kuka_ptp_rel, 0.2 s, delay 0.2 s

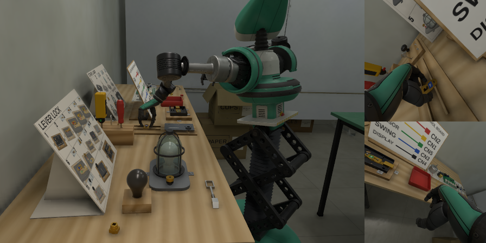R joints -33 116 35 108 102 -38 4, 539 -267 158, 1 0 -100, 87 49 1, 34, tips 15 13 125, 15 80 126, 6 44 74, -10 40 66, -21 39 59. L joints 112 65 -126 117 48 -83 100, 467 349 28, -14 15 -98, -73 -68 0, 19, tips 15 -23 125, 15 -70 125, 6 -43 74, -10 -41 66, -22 -39 59. Torso joints 222. Base. Camera -545 1264 488, 61 -73 -31, -76 -65 4

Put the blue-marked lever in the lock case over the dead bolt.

R: PTP_REL {A1 -0.09, A2 0.18, A3 0.05, A4 -0.09, A5 0.05, A6 0.04, A7 0.06}
R: GRIP(34.3)
L: PTP_REL {A1 -0.40, A2 -0.14, A3 -0.07, A4 -0.29, A5 -0.23, A6 0.33, A7 0.17}
L: GRIP(19.2)
